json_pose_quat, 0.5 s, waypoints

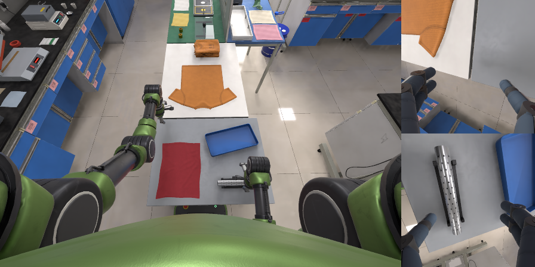R 275 -232 952, 32 1 -95, 95 1 32, 105, tips 0 -62 146, 12 61 147, -12 61 147. L 675 239 969, 42 0 -91, -91 0 -42, 105, tips 0 62 146, 12 -61 147, -12 -61 147. Base. Head 0 63. Camera 97 0 1816, 45 0 -89, 0 -100 0
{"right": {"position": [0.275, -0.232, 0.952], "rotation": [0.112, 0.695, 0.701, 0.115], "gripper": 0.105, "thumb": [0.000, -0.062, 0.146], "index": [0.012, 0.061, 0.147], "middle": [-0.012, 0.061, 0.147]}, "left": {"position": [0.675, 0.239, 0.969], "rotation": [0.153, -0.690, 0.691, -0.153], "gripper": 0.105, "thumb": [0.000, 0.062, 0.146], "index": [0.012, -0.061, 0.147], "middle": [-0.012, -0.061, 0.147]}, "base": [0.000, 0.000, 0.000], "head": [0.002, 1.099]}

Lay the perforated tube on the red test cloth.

{"right": {"position": [0.271, -0.232, 0.936], "rotation": [0.105, 0.696, 0.702, 0.108], "gripper": 0.062, "thumb": [0.000, -0.039, 0.145], "index": [0.012, 0.038, 0.147], "middle": [-0.012, 0.038, 0.147]}, "left": {"position": [0.558, 0.281, 0.928], "rotation": [0.100, -0.700, 0.700, -0.101], "gripper": 0.065, "thumb": [0.000, 0.041, 0.146], "index": [0.012, -0.039, 0.147], "middle": [-0.012, -0.039, 0.147]}, "head": [-0.001, 1.099]}
